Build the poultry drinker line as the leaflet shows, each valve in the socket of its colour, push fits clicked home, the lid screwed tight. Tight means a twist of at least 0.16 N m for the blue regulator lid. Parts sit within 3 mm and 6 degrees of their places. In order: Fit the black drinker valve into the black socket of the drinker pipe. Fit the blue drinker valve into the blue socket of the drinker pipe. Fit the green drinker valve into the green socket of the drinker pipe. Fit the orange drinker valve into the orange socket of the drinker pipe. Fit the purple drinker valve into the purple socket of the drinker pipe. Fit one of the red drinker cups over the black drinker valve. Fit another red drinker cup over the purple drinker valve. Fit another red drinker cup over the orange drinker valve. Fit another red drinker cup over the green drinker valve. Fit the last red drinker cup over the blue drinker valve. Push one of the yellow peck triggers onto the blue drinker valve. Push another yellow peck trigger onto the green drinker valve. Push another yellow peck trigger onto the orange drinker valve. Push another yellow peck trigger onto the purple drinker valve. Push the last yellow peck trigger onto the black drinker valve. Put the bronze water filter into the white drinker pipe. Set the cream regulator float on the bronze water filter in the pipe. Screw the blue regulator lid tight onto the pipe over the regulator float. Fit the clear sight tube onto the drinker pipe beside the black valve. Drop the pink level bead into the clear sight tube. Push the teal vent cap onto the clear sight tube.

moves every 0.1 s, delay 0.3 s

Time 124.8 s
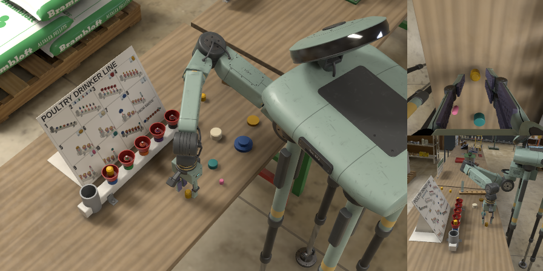C553 R487873479501600500422500563043e503802567

hold
R500499500500499501469
hold
R500500500500500500500
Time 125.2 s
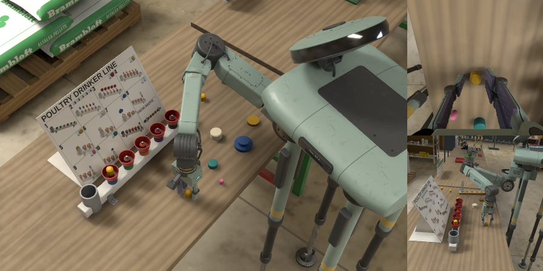C553 R487876479501600500422500563043e503804567

hold
hold
hold
hold
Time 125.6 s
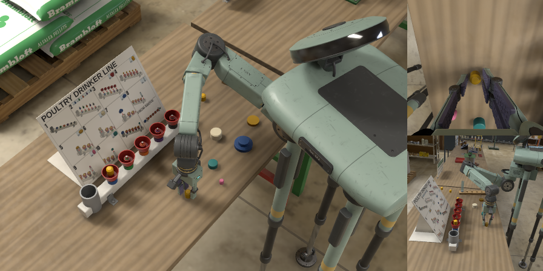C553 R487875479500600500422500562026e503804567

hold
hold
hold
hold
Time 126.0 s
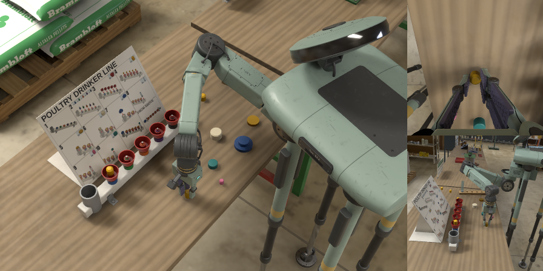C553 R487875479500600500422500562021e503804567

hold
R498491501
R494480502
R483472507
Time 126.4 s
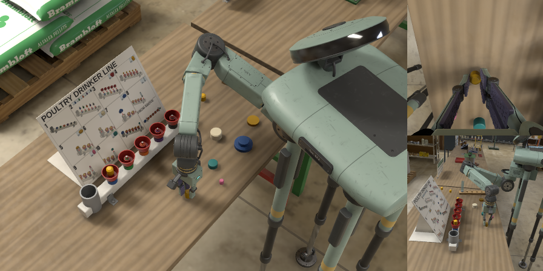C553 R487875479500600500422500562021e503804567

R472468512
R465468515
R462470516
R460472518
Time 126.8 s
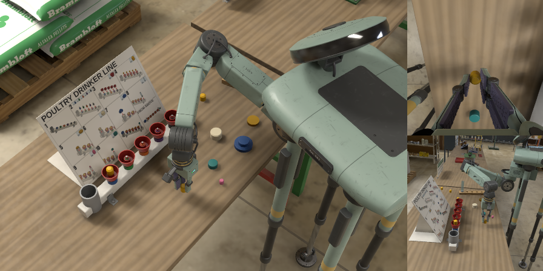C553 R482866481500600500422500562021e504801568

R459474518
R458476517
R458478517
R458481518
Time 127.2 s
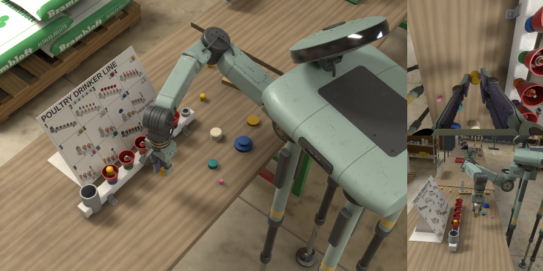C553 R465853488501600499422501562021e506798569

R459485518
R463491516
R473500512
R484507506
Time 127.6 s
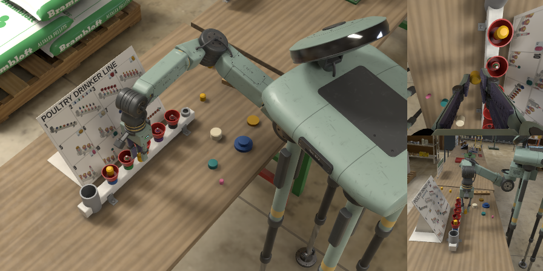C553 R447844496501600499422501562021e504797565

R494510502
R499507500
hold
hold
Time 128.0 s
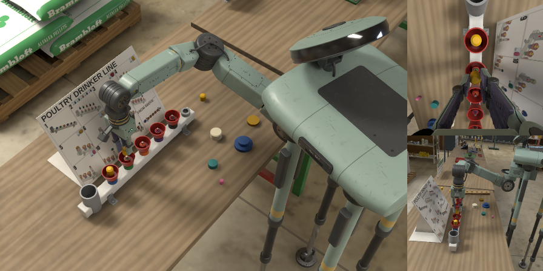C553 R437844500500600500422500562021e501798562

R500506500
R500511500
R500512501
R500511501
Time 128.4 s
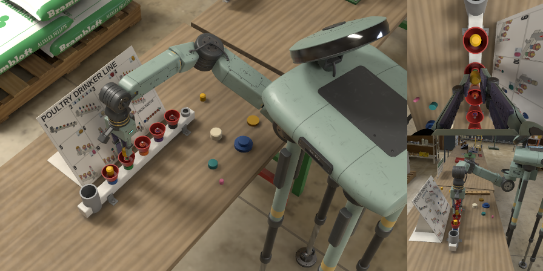C553 R437846500500600500422500562021e501799562

R500511500
R500511500
R500512500
R500516500
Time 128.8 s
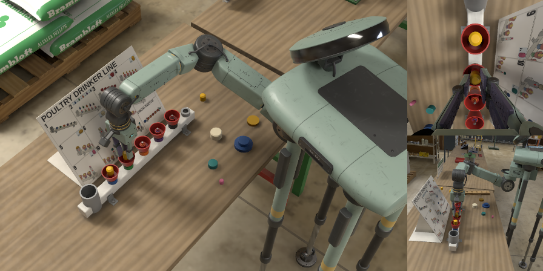C553 R437851500500600500422500562021e501801563

hold
hold
R500509501
R500503501
R500500500
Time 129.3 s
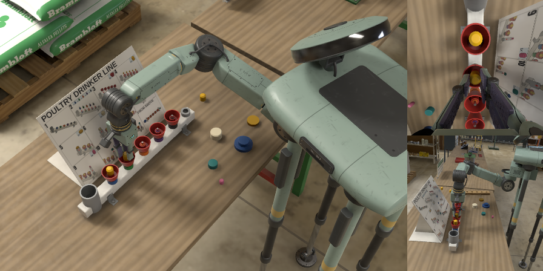C553 R437851500499600500422499562021e501802563

R500498500
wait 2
R500497500500500500513
Re499503500
hold
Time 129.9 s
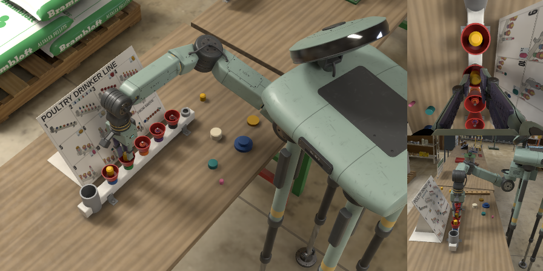C553 R437851500500600500422500562021e501802563

R500501500
hold
hold
hold
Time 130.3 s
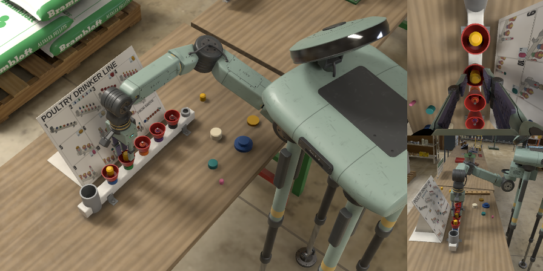C553 R437851500500600500422500562034e500802563

hold
R500490500500500500509
R502481503
R511480513
R520484526
R527489536
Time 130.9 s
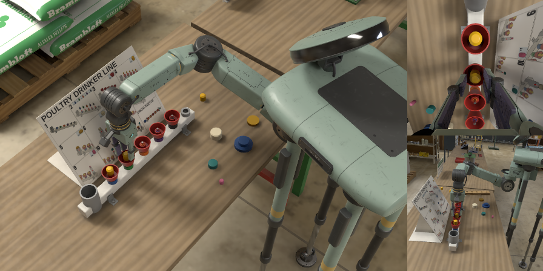C553 R437849500500600500422500562035e501802563

R530494541
R531498544
R531500546
R530501546
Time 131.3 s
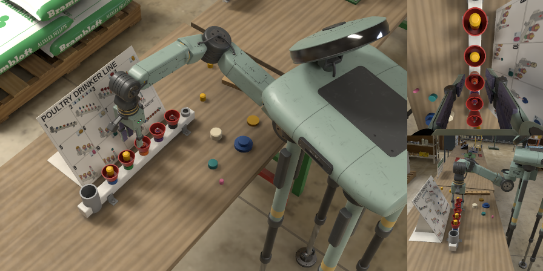C553 R445842510499600500422500562043e509798572

R528502546
R527503547
R526504548
R525505548
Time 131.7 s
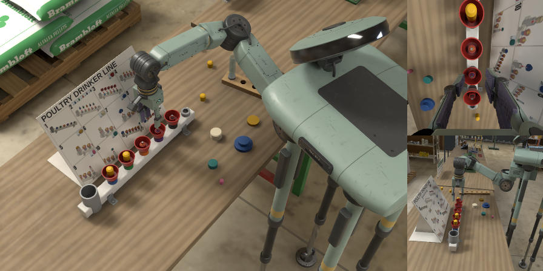C553 R457842529499600500422500562043e525799587

R524505548
R523505548e542498511
R522506550e542496508
R521506549
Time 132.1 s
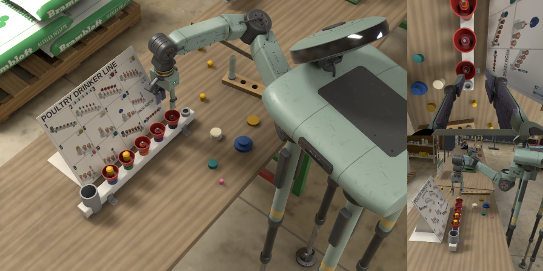C553 R469843551499600499422500562043e544803598

R520507550
R518507551e531500502
R517507551e529494499
R516507552e524500500
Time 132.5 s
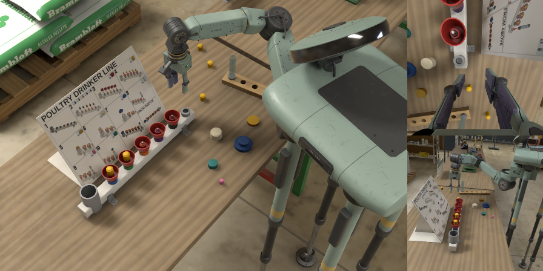C553 R478846572500600499422500562043e561804602

R515509552e519508502
R514510553e514509502
R512510551
R511510552
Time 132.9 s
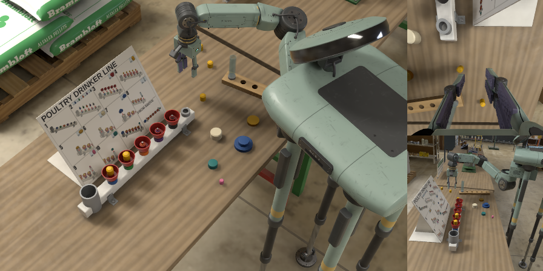C553 R486849594500600499422500562043e574805603

R510511553
R508512551
R507514552
R506515551
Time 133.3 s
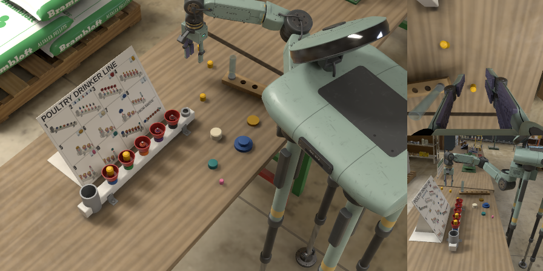C553 R491853617500600499422501562043e579809604

R505516549
R503518541
R501519531
R500516518
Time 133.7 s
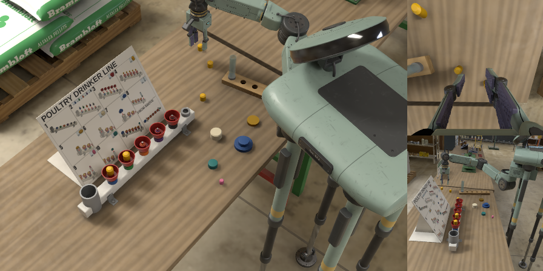C553 R494859640500600499422501562043e576813605

R499514507
R499507501
R499502500
hold
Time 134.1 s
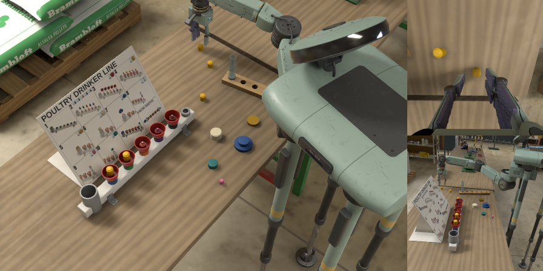C553 R495867654500600499422501562043e571817606

hold
hold
hold
R500509500
R500517500
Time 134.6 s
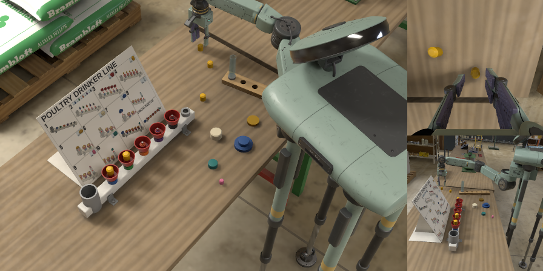C553 R495868654500600500422500562043e571818606

R500518500
R500513500
R500507500
hold
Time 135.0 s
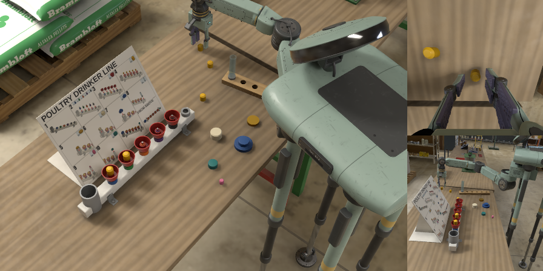C553 R495873654500600500422500562043e571820606

hold
R500500500500500500469
hold
hold
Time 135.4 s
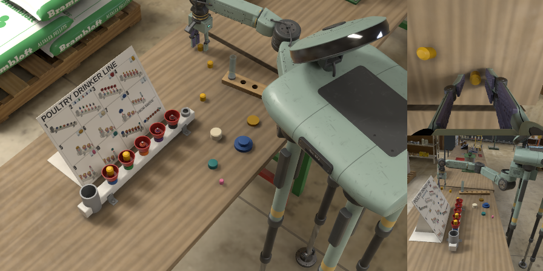C553 R495876654500600500422500562043e572822606

hold
hold
hold
hold
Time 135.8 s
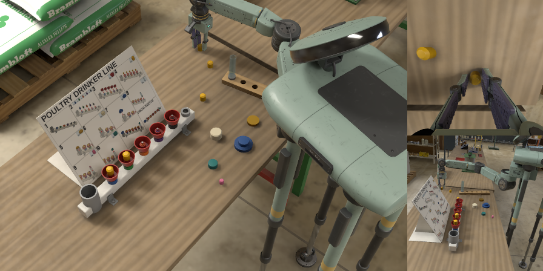C553 R495876654500600500422500562024e571822606

hold
hold
hold
hold
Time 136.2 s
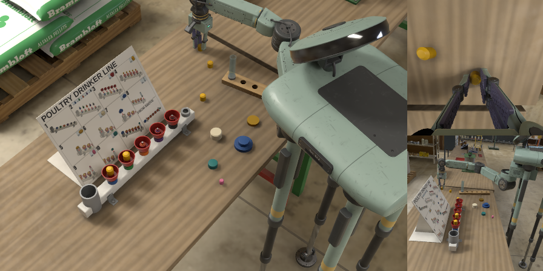C553 R495876654500600500422500562021e571822606

hold
R499490497
R497480491
R492474477
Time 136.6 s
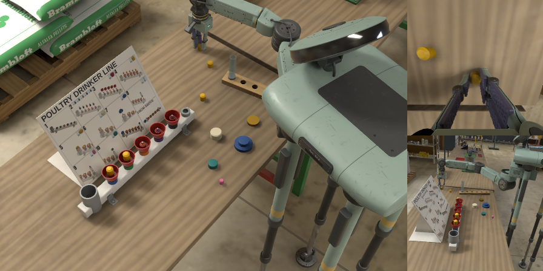C553 R495876654500600500422500562021e571822606

R487474463
R484477456
R484479452
R484482451
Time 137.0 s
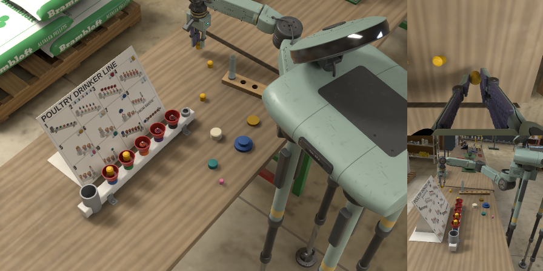C553 R493867647500600500422500562021e572818606

R482483450
R482485451
R482486450
R483487449
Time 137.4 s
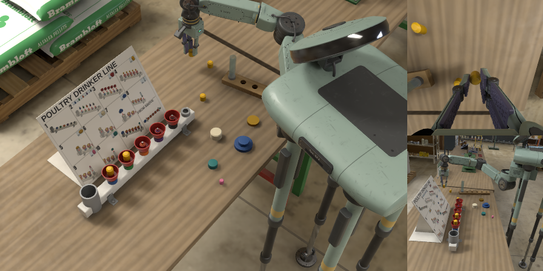C553 R486858626500600501422500562021e573812605

R483487449
R482487450
R482488450
R482489449
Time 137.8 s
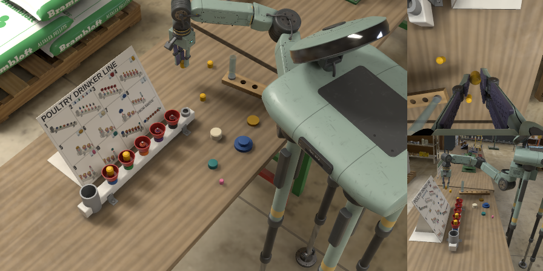C553 R479852604500600500422500562021e568808604

R483490450
R482490449
R482490449
R482491448
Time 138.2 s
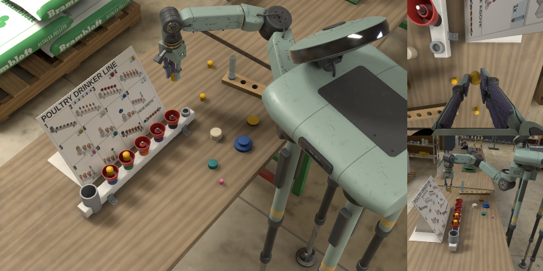C553 R471847582500600500422500562021e559803602

R482492448
R482493448
R482493449
R482494450
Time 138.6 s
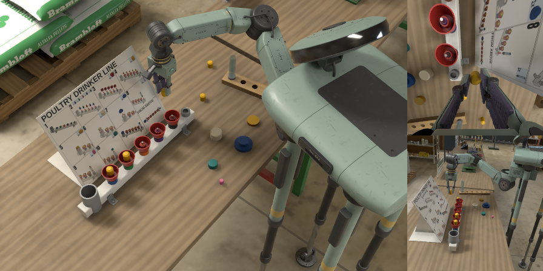C553 R464843560500600500422500562021e547798597

R482496449
R483499449
R483501450
R485505458e469506479
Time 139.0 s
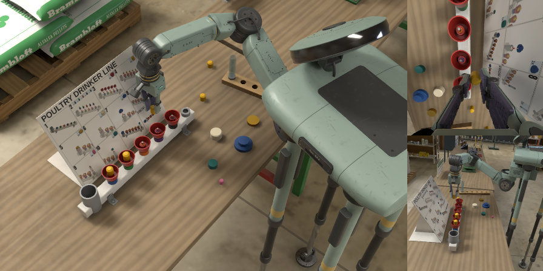C553 R456840538500600500422500562021e532794588

R488509467e472518486
R493512481e482518494
R498512493e492511499
R500508499
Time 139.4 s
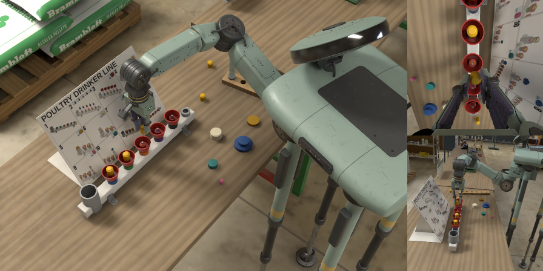C553 R450842518500600500422500562021e518793578

hold
hold
hold
R500505500
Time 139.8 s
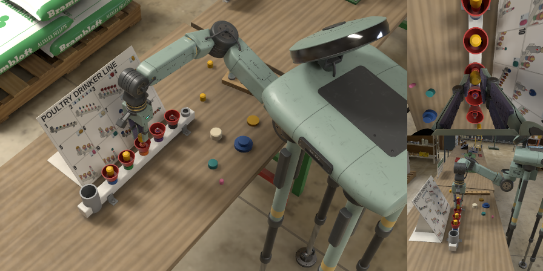C553 R449846514500600500422500562021e513798576

R500510500
R500512500
R500512500
R500511501
R500511501
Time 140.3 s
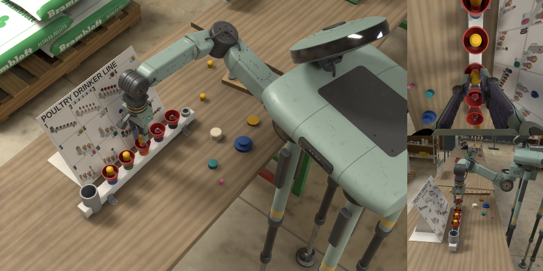C553 R449848514500600500422500562021e513799577

R500512500
R500515500
R500515500
R500514500
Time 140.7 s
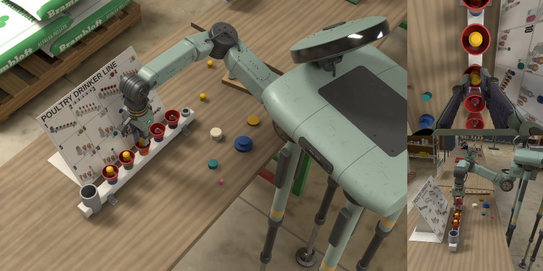C553 R449851514499600500422500562021e513801577

R500509500
R500503500
R500499500
R500497500
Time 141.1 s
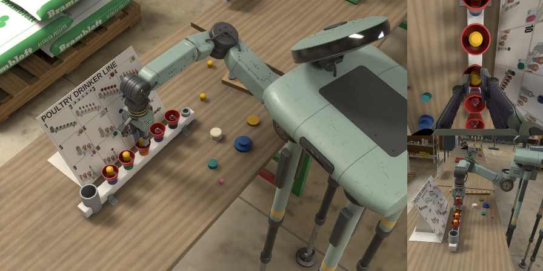C553 R449852514499600500422499563021e513801578

hold
hold
R500497500500500500513
hold
hold
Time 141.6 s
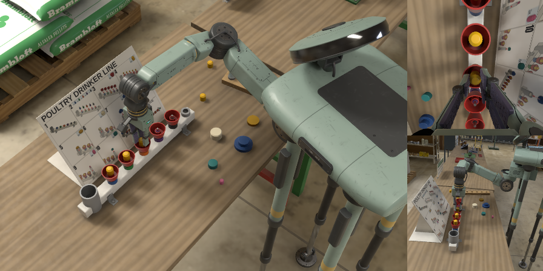C553 R449852514500600500422500562021e513801577

hold
hold
hold
hold
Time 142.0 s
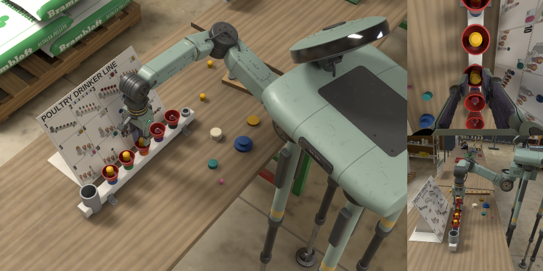C553 R449851514500600500422500562033e513800577

hold
R500490500500500500509
R502481503
R507479514
R513484526
R519491538
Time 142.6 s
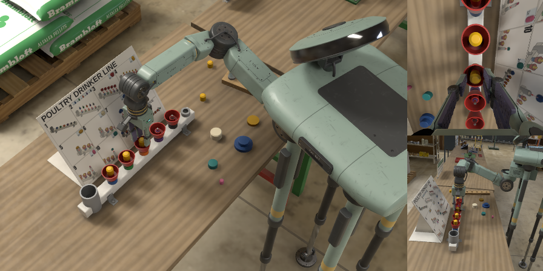C553 R449849514500600500422500562035e513800577

R522497544
R524500547
R524503548
R524505548
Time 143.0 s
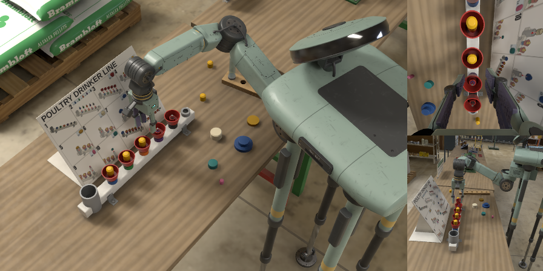C553 R454842525500600500422500562043e521797583

R524506548
R524506548
R524507547
R524508547
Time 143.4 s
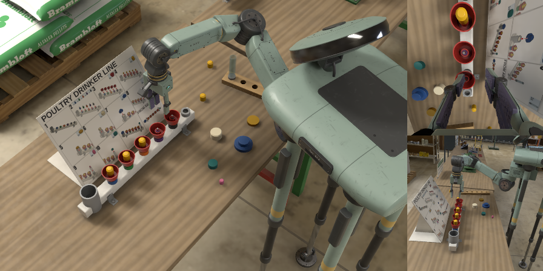C553 R464843545499600499422500562043e538800594

R523509546e538504508
R524510548e540497504
R524510547
R523510546
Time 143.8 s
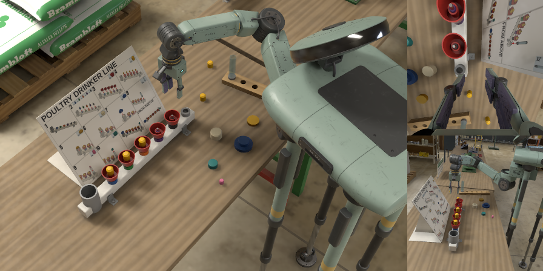C553 R474846566499600499422500562043e555805602

R524511547
R524512546
R523512545
R523514546
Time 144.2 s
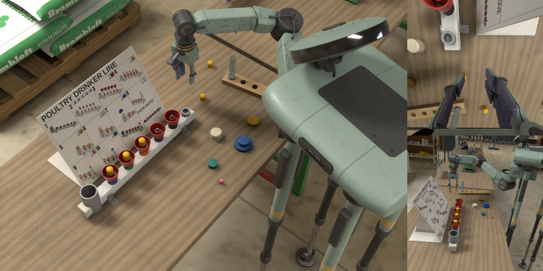C553 R484851587500600499422500562043e571807604

R523515547
R523515546
R521516542
R518517535
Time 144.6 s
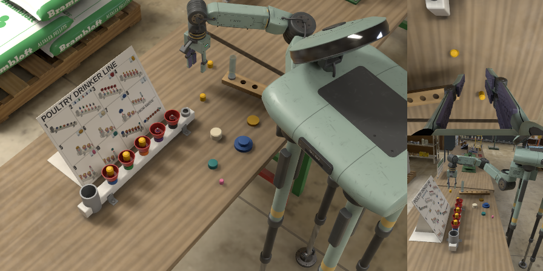C553 R494856607500600499422500562043e583812604

R514517527
R508515517
R503513507
R501507502
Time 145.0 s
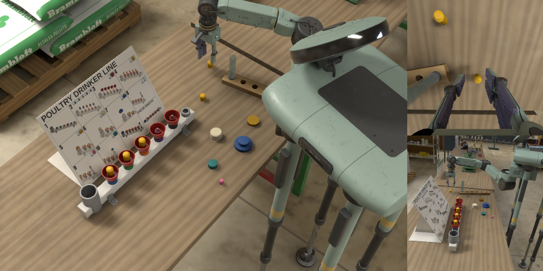C553 R503863625500600499422500562043e590817604

hold
hold
hold
hold
